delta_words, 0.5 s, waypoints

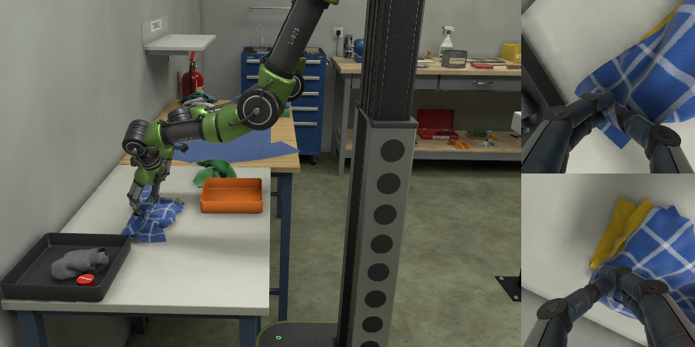R -335 594 1451, -28 96 0, 58 17 -79, 0, tips 0 -3 144, 12 -1 146, -12 5 148. L -340 603 1245, -33 94 1, 65 22 73, 0, tips 0 6 145, 12 -2 146, -12 -7 147. Base. Camera 686, 0 37 93, 100 -1 0

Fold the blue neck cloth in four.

R right 35 down 34 away 1 tipright 1t500518490i500485491m500479490 L right 36 down 35 near 3 tipright 1t500478487i500514493m500517492 B500500500
